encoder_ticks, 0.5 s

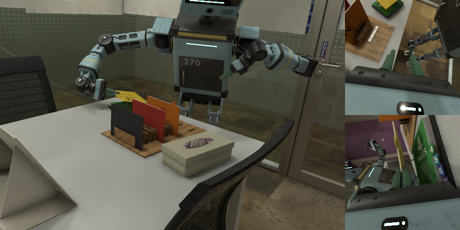R joints 79 79 -95 76 -5 89 -48, 358 -411 97, -2 99 -13, 11 -12 -99, 3. L joints 94 64 -59 128 -58 73 -49, 349 155 262, -23 -67 -71, -94 33 -1, 39. Torso joints 406. Base. Camera 1844 225 576, -92 -20 -34, -23 97 7
2948,2946,972,2915,1987,3058,1499,3,3118,2777,1373,3502,1383,2882,1487,39,406,0,0,2048

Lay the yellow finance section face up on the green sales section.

2935,2935,970,2899,1990,3062,1490,0,3119,2776,1373,3502,1383,2883,1487,39,406,0,0,2048
